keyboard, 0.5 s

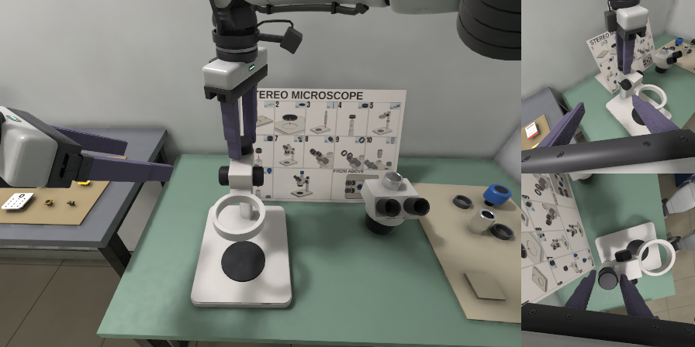R -36 285 411, 0 100 0, -43 0 -90, 52. L -188 240 306, 43 64 63, 82 0 -57, 103. Base. Camera 1245, 0 66 75, 100 0 0

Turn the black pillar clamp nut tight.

R> f1 q52
